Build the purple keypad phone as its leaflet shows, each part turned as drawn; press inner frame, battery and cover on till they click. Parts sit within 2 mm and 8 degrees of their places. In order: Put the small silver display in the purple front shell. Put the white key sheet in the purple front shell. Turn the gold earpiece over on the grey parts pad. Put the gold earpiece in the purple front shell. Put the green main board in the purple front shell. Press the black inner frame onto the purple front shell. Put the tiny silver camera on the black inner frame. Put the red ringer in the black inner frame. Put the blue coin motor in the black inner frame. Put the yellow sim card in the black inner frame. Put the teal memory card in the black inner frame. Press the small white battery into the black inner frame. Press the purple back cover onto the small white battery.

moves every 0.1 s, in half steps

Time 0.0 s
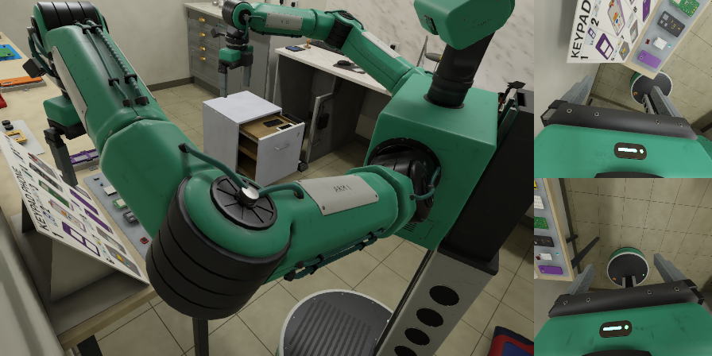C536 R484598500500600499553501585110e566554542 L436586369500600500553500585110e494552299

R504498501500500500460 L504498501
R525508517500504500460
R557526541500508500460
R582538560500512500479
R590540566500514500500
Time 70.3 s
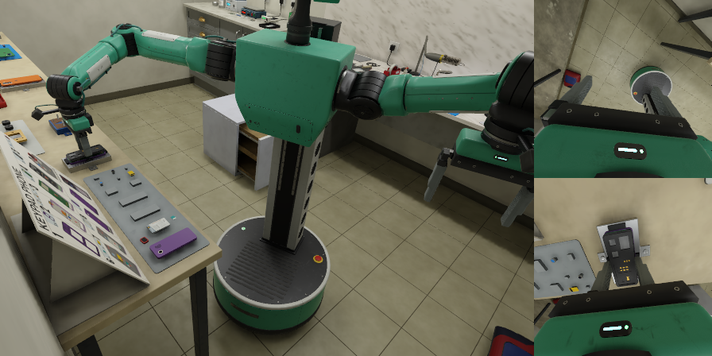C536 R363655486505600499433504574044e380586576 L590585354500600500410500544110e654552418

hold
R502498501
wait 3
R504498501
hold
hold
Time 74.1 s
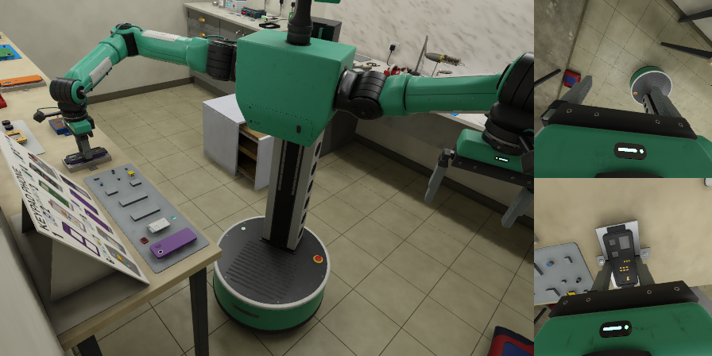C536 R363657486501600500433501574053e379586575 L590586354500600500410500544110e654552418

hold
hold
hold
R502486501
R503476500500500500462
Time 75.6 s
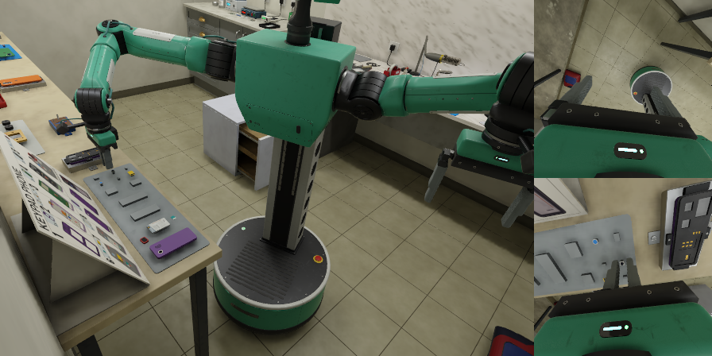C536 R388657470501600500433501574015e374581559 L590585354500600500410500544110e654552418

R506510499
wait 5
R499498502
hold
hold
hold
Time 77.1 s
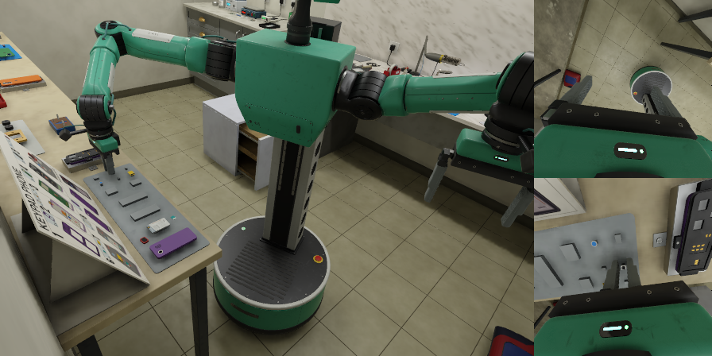C536 R388661470501600500432501574015e373581558 L590585354500600500410500544110e654552418

R502502501
R500500500500500500495
hold
hold
hold
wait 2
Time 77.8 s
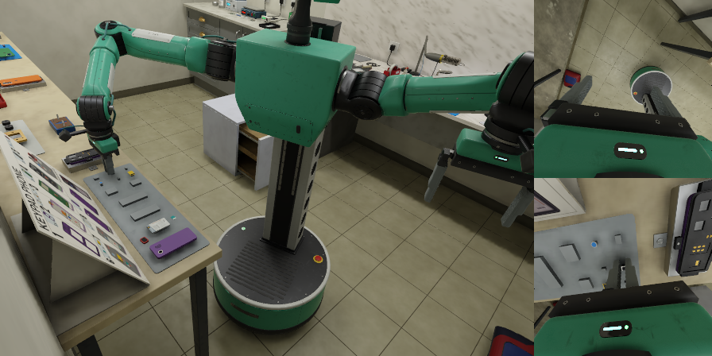C536 R388662469502600500432501574009e373581558 L590585354500600500410500544110e654552418

R502498501499500502503
R502498501499500502503
R500498503500500500496
hold
hold
hold
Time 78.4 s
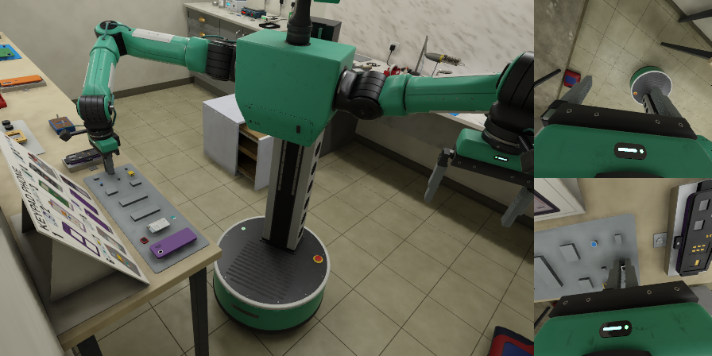C536 R388661469501600500432501574009e373581558 L590585354500600500410500544110e654552418

R502498501500500500497
R502498501500500500506
hold
hold
R500486503
R498470503
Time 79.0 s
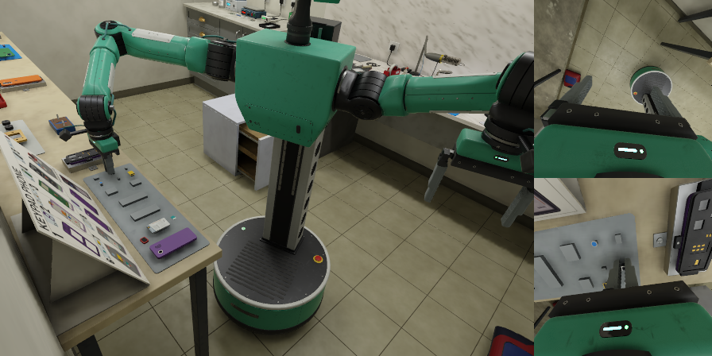C536 R388661469501600500432501574008e373581558 L590585354500600500410500544110e654552418

R481454505498500503500
R461446508495502504500
R435460513494502505500
R415482516494500508500
R405494519493500510500
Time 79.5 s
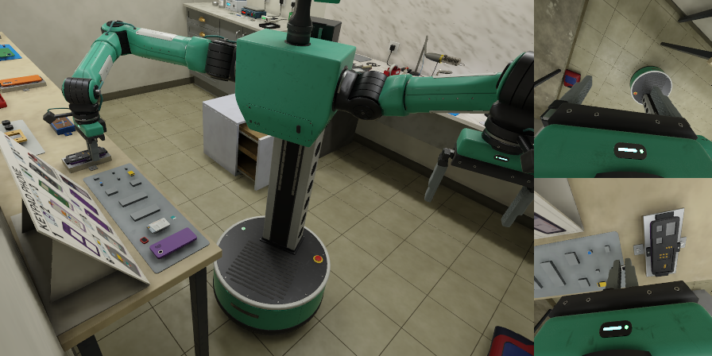C536 R375651472497600495433502574009e376583566 L590585354500600500410500544110e654552418

R405500519493500510500
R418506515493500510500
R439514511494500508500
R464516508495502506500
R484512505
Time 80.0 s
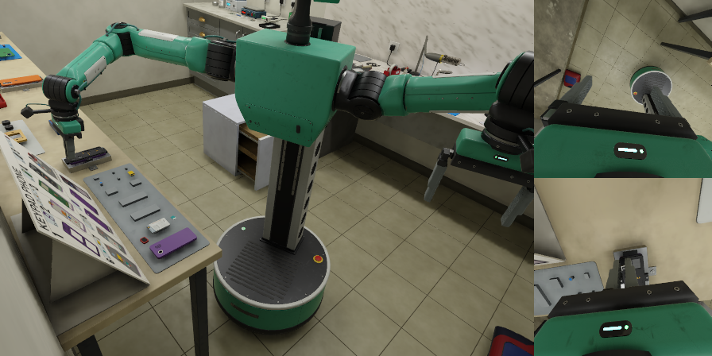C536 R356653475491599490433501574009e377585571 L590585354500600500410500544110e654552418

R495506504499500502500
hold
hold
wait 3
R504498501
hold
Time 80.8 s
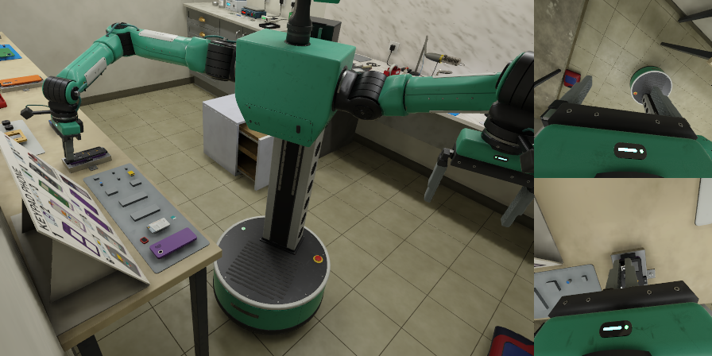C536 R355654475490599489433501574009e377585571 L590585354500600500410500544110e654552418

hold
hold
R499502502498500503500
R499504502495500506500
R500504503
R500502503
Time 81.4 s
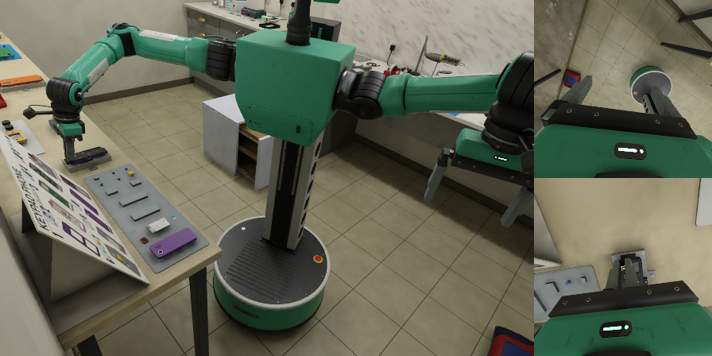C536 R355655475487598488433501574009e378585572 L590585354500600500410500544110e654552418

hold
R500502503
hold
R501502506
R502500507
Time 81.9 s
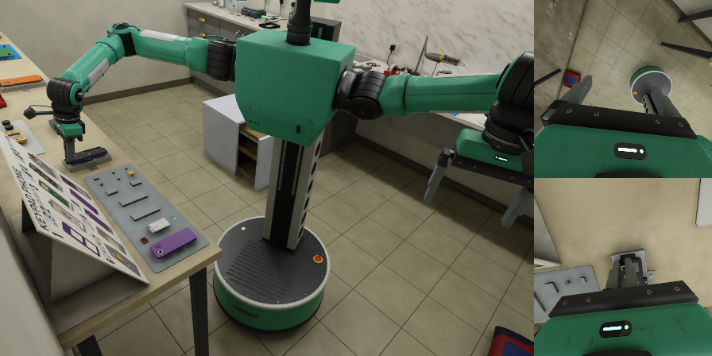C536 R355656476487598487433501574009e378585572 L590585354500600500410500544110e654552418

hold
hold
R500500503
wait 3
R502498501500500500510
R502498501500500500503
hold
R502494501
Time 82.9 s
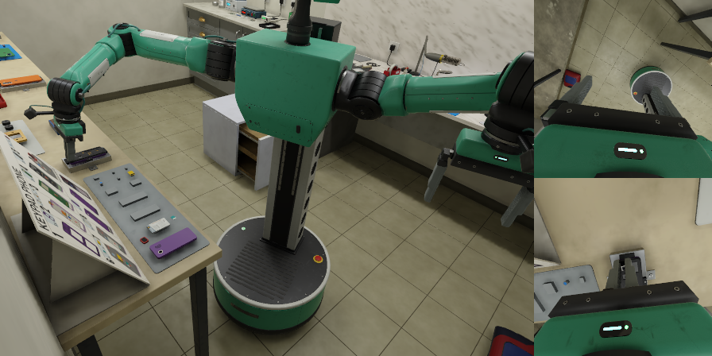C536 R355656476487598487433501574009e378585573 L590585354500600500410500544110e654552418

R502490501
R500486503
R500486503
R502488501
R502492501500500500508
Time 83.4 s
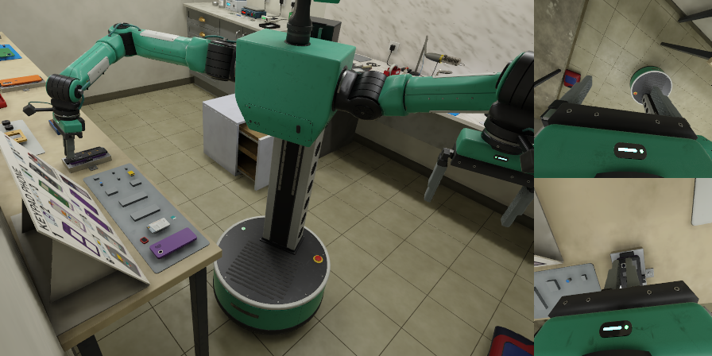C536 R355653476487598487433501574012e378585573 L590585354500600500410500544110e654552418

R502494501
hold
R502496501
hold
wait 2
R500488503
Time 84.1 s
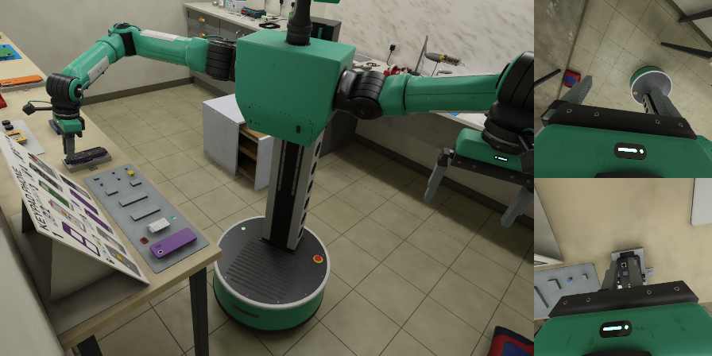C536 R356652476487598488433501574020e378585573 L590585354500600500410500544110e654552418

R503478500500500500507
R517480488
R535490471501498498500
R555498451502496497500e483478447
R568500436504496498500e479470426
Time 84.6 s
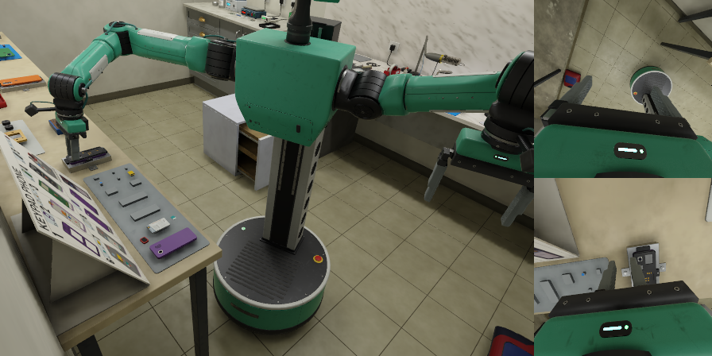C536 R364650468489599489432501573027e376583568 L590585354500600500410500544110e654551418

R579498429504496498500e477466417
R584496426504496495500e480470407
R587498425504496495500e484472402
R585500424502496497500e489474396
R585498424502496497500e496470394
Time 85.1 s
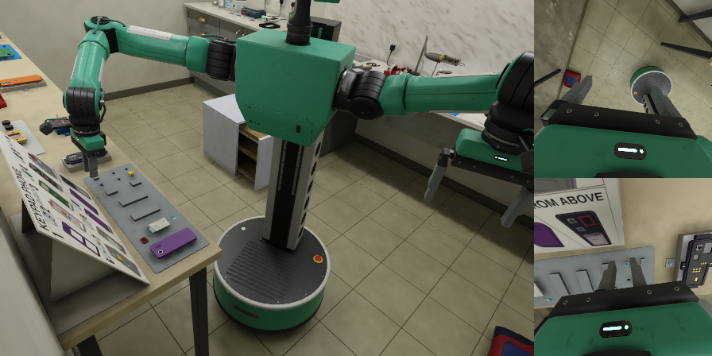C536 R386650448492599492429500571027e372575544 L590585354500600500410500544110e654552418

R587496423502494494500
R587498423502496494500
R585498424502496497500
R585498424502496497500
R585498424502496497500e526486389
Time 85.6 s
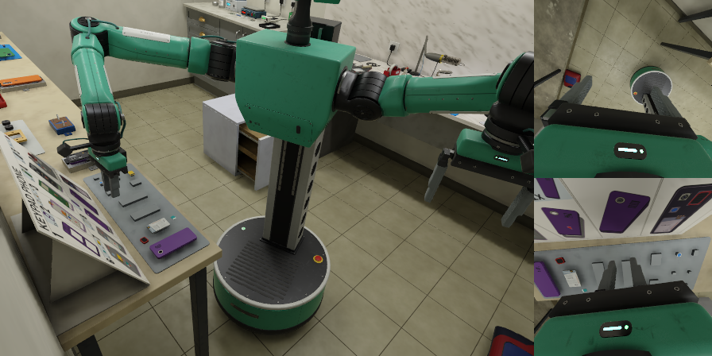C536 R408650427496600495426501568027e374571515 L590585354500600500410500544110e654552418

R585498424504496495500e532488391
R584498426504496495500e540492392
R583502427502494497500
R578510431502496497500
R565530444502496497500
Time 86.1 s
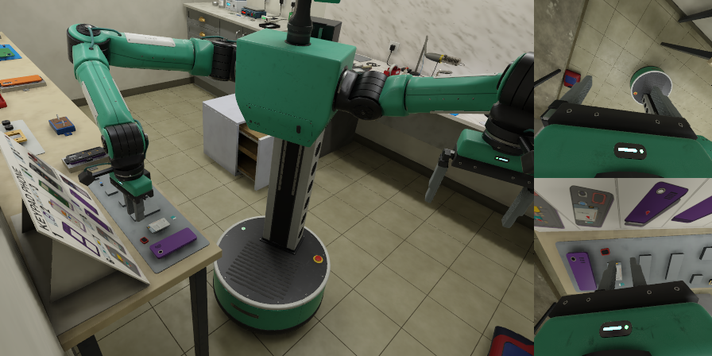C536 R430651407499600499424500565027e384569487 L590586354500600500410500544110e654552418

R549546459501496496500
R529540475
R512524487
R504508498500498500500
hold
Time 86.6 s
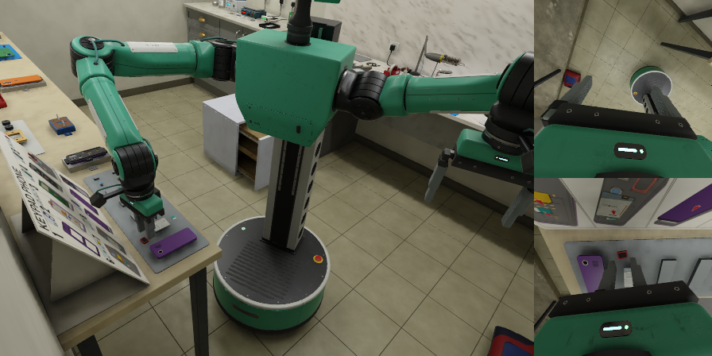C536 R435659402501600500423501563027e390574478 L590585354500600500410500544110e654552418

hold
hold
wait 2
R496498505
hold
hold
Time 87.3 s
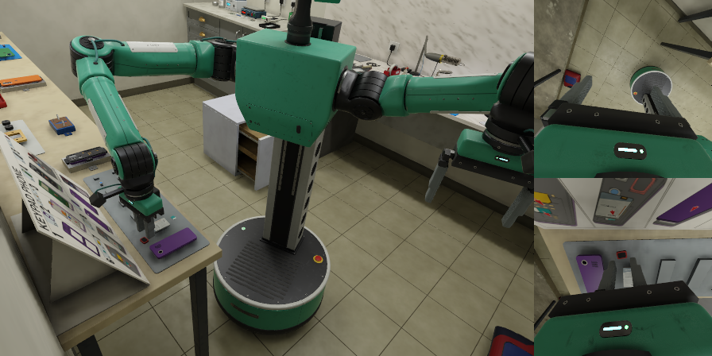C536 R435659402501600500422501563027e389574478 L590586354500600500410500544110e654552418

R498498503
hold
R499500502
R500508503500502500500
R500518503500504500500
R500518503
R500512500
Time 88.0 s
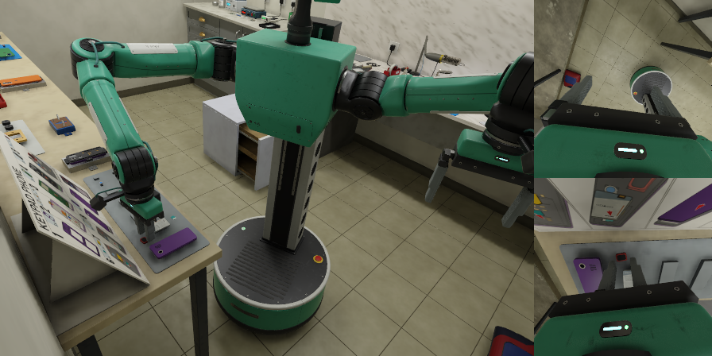C536 R435662402501600500424501565027e389576478 L590586354500600500410500544110e654552418

R500506500e504500495
R500506503e504500495
R500504503
hold
hold
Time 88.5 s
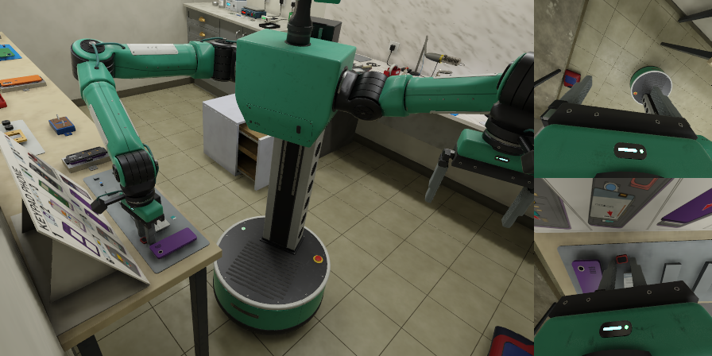C536 R435663402501600500424501565027e390576477 L590586354500600500410500544110e654552418

R499500504498500499494
hold
R499498502500500500500
hold
hold
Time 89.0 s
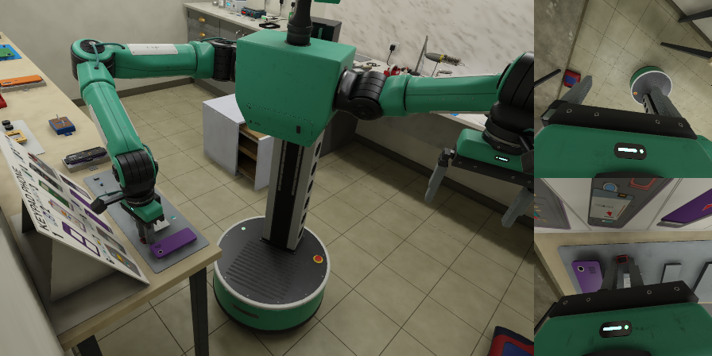C536 R435663402501600499424501565021e390576477 L590586354500600500410500544110e654552418

hold
R499498504500500500496
hold
hold
hold
R499486502
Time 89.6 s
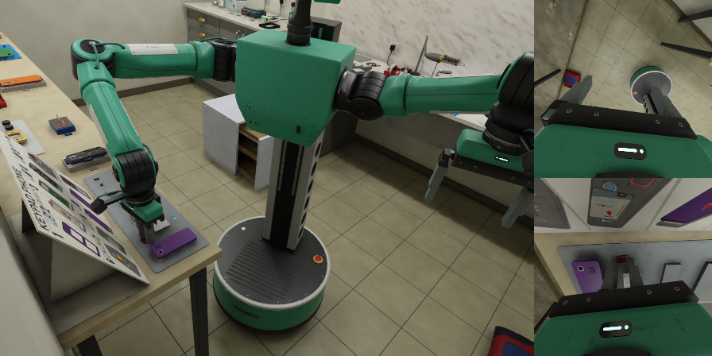C536 R435663402501600500424501565020e390576477 L590586354500600500410500544110e654552418

R496470505500502500500
R485452516500512500500
R471444531501524498500
R452452549501534498500
R437470563501540498500e461480574
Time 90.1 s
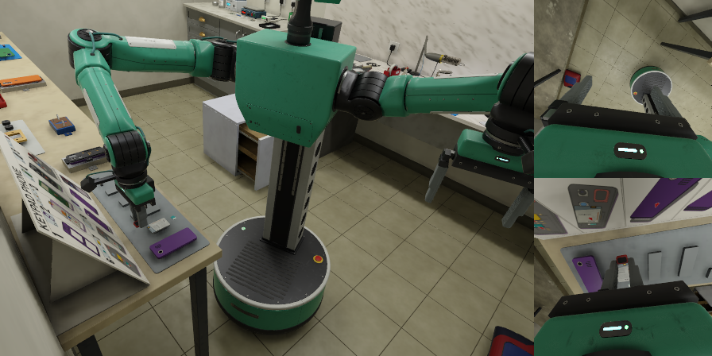C536 R429653408501600500434501576020e385571486 L590586354500600500410500544110e654552418

R428486571501544498500
R426494574501544498500
R423498577502542497500
R423498577502542497500
R425498576501544498500e475504592
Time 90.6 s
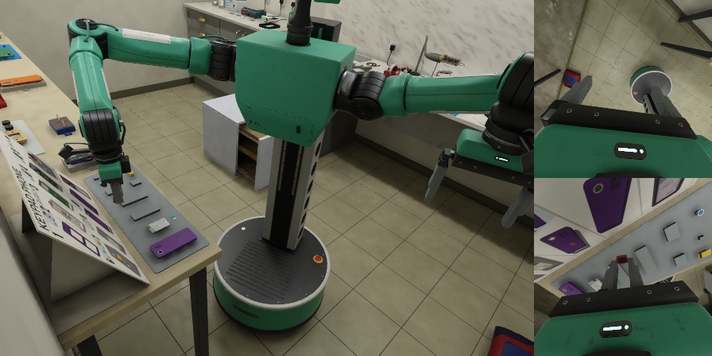C536 R410651427504600500469501595020e375571510 L590586354500600500410500544110e654552418

R425500576501542498500e481504591
R425500576501542498500
R425500576501542498500
R425498576501544498500
R425498576501544498500
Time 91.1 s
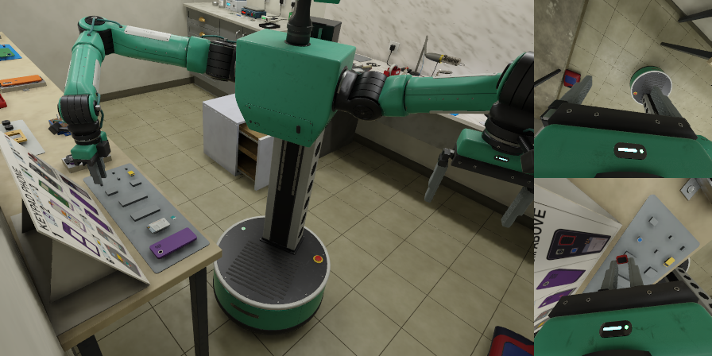C536 R390651446506600499508501600020e371574536 L590585354500600500410500544110e654552418

R425498576501542498500
R425498576500542497500
R426498574498542499500e512516577
R426500574500542500500
R427498573501544498500
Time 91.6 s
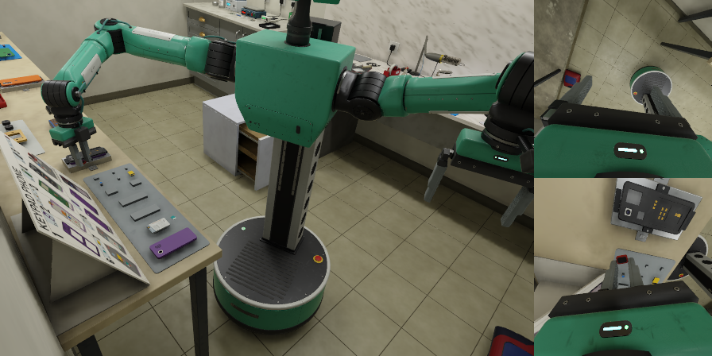C536 R370651466506600496545501589020e374580559 L590585354500600500410500544110e654552418

R432500569501542498500
R444506558498540499500
R457510543498536499500
R474512528500526500500
R488512513502516501500
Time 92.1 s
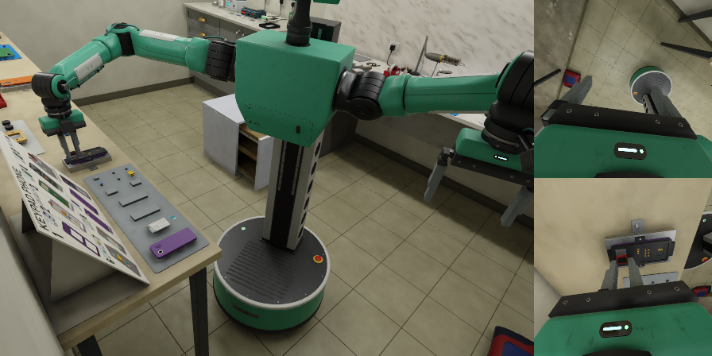C536 R357653479507600494572500569020e377585571 L590585354500600500410500544110e654552418

hold
R500500503
hold
hold
hold
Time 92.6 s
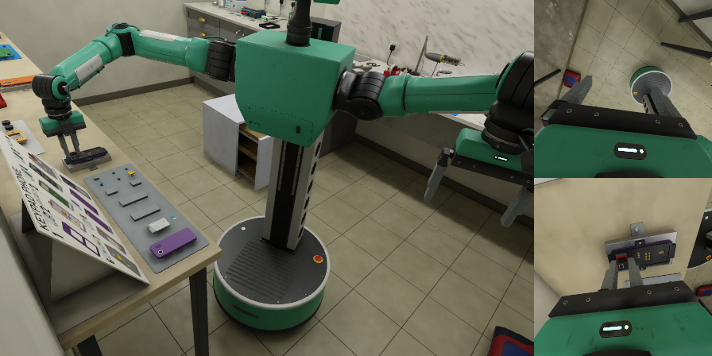C536 R356654480506600494574499567020e378585572 L590585354500600500410500544110e654552418

hold
R503498500
R504498498
hold
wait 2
R500504503497502500500
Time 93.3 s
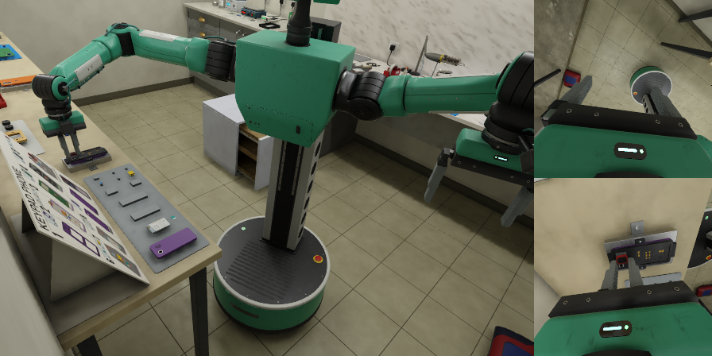C536 R357654480506600494574500567020e377585571 L590585354500600500410500544110e654552418

R500508503496502499500
R502508504
R502504501
R502502501
R499502502
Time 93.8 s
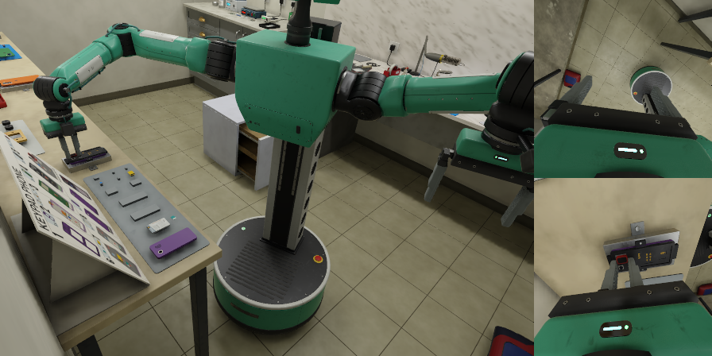C536 R356656480506599492575500566020e378585572 L590585354500600500410500544110e654552418

hold
R496502502
hold
hold
R500498503503500502500
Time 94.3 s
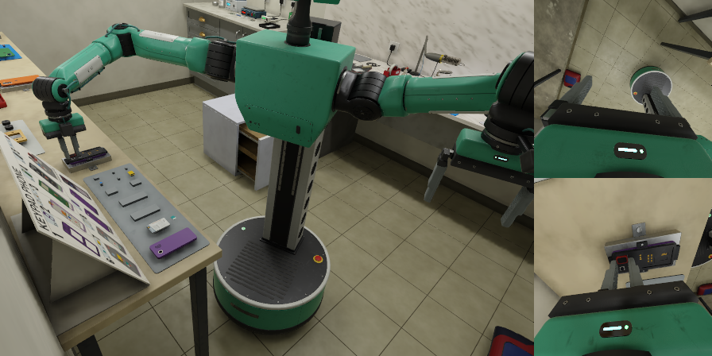C536 R356656480506600492575500566020e378585572 L590585354500600500410500544110e654552418

R500498503505500506500
R502500501508500509500
R502500501508500506500
R502498501505500504500
hold
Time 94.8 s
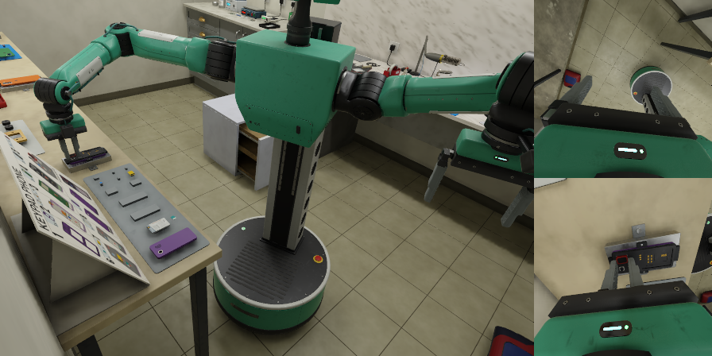C536 R356656480501600498575500566020e377585569 L590585354500600500410500544110e654552418

hold
R502498501500500500510
R502498501500500500503
hold
R502494501
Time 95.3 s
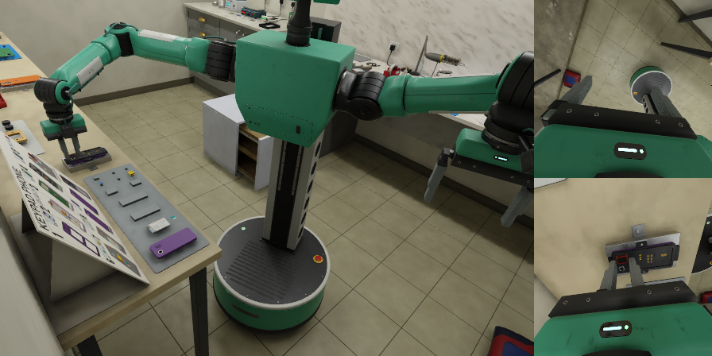C536 R356656480501600498575500566023e377585569 L590585354500600500410500544110e654552418

R502490501
R502488501
R500486503
R500488503
R502492501500500500506
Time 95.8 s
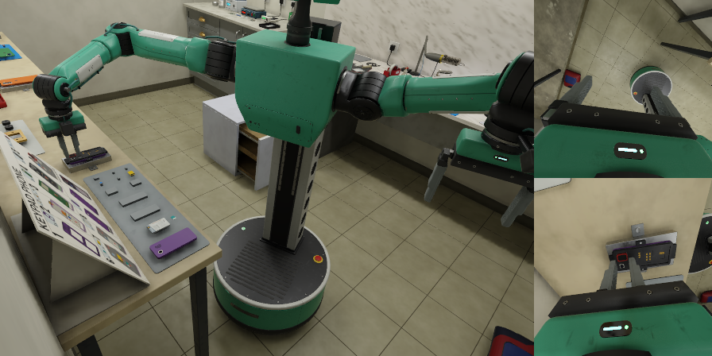C536 R356654480501600498575500566023e377585570 L590585354500600500410500544110e654552418

R502494501
hold
hold
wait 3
R502486501
R503476500500496500488
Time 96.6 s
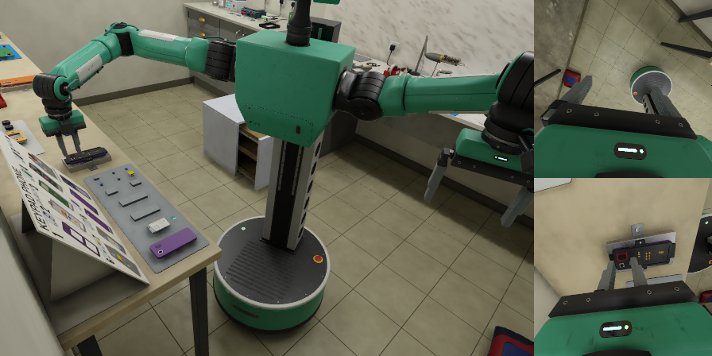C536 R356652480501600498575500566029e377584570 L590585354500600500410500544110e654552418

R509480494500482500500
R518492486500464500500
R529498475499450502500
R538498466499442502500e491482466
R545498461500438500500
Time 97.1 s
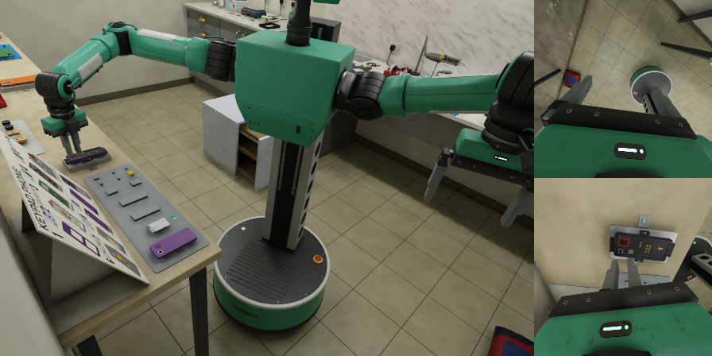C536 R361650475501600498549501587017e376583566 L590585354500600500410500544110e654552418

R549498459500436500500
R549500459500438500500
R546498460499438502500
R547498461499438502500
R547498461500438500500e492480448
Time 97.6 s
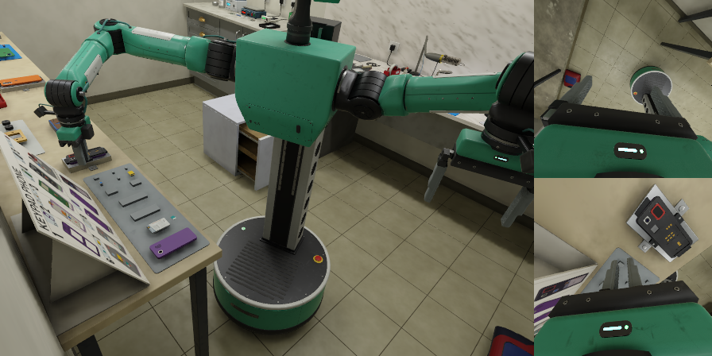C536 R374650464501600499493501600017e373579555 L590585354500600500410500544110e654552418

R546500460500438500500
R543504463499438502500
R537528471500442500500
R527544478500448500500
R515540487498462499500
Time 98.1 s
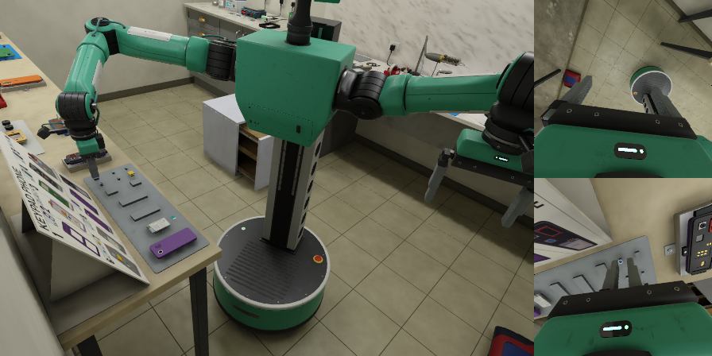C536 R384655454501600500442501582017e371577543 L590585354500600500410500544110e654552418

R508524493498478499500
R503508500499490502500
hold
R502498504500500500500
hold
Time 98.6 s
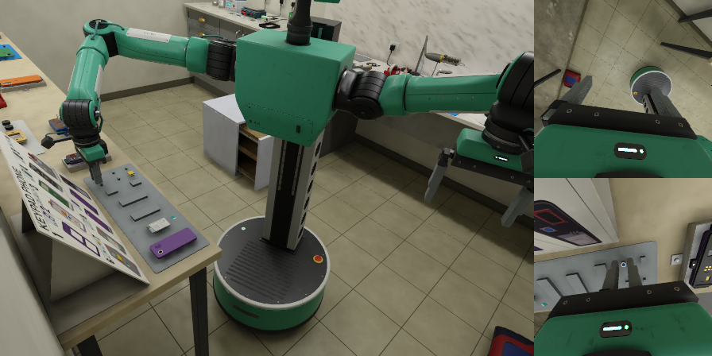C536 R385659453501600499434501575017e371578542 L590585354500600500410500544110e654552418

R502500501
R502506501
R503512502500498500500
R502512504
R502510501
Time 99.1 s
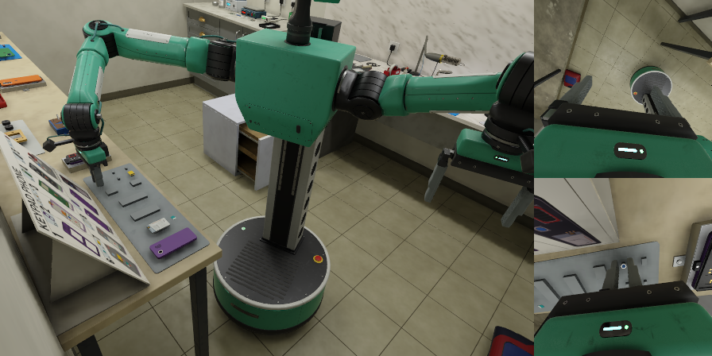C536 R385661454501600500433501574017e371578541 L590585354500600500410500544110e654552418

R502506501
hold
hold
hold
R499498502500500500494
Re500492493
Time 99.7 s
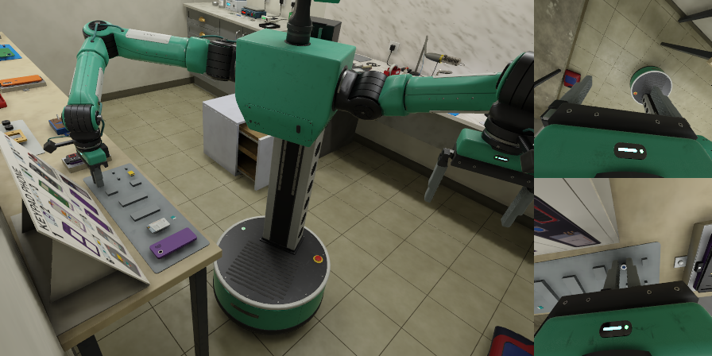C536 R385662453501600500433501574011e371578541 L590585354500600500410500544110e654552418

hold
hold
hold
hold
R500498503500500500503
hold
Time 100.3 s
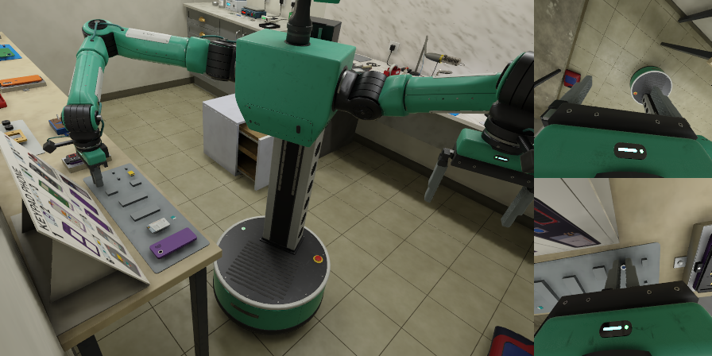C536 R385662453501600500433501574014e371577541 L590585354500600500410500544110e654552418

R500498503500500500495
hold
hold
hold
hold
R502500501498500499497
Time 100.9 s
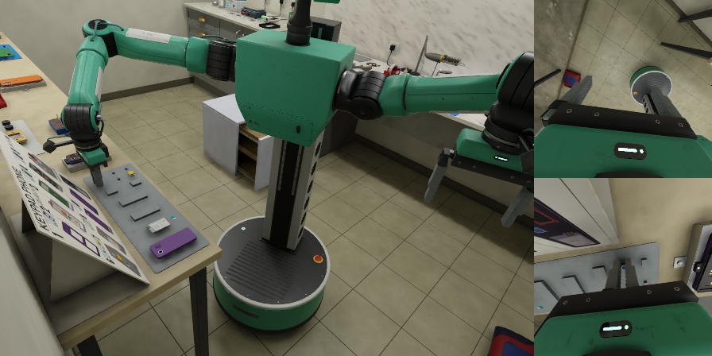C536 R385662454501600500433501574010e371577541 L590585354500600500410500544110e654552418

R502498501498500499507
R500498503
hold
hold
hold
R502486501
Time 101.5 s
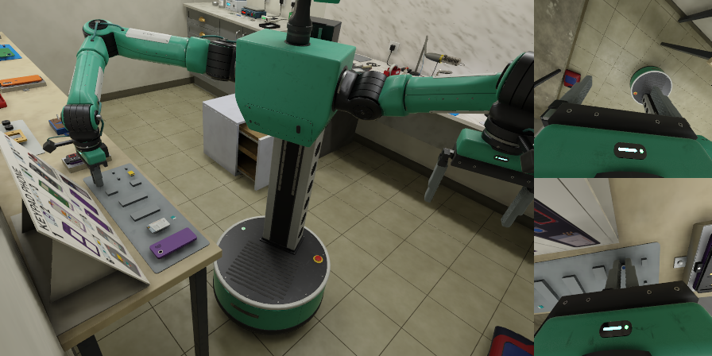C536 R385662454502600499433502574010e371578541 L590585354500600500410500544110e654552418

R499470504499500502500
R485452516496500505500
R469446534494500508500
R449460554492500511500
R432480569490500513500
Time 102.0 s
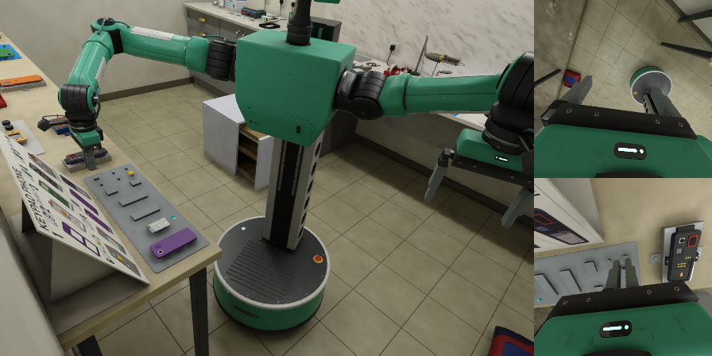C536 R377651462495600494433501574010e373578553 L590585354500600500410500544110e654552418

R423494577489500512500
R423500577489502512500
R439508564490502513500
R454514550490500513500
R473514529493500510500
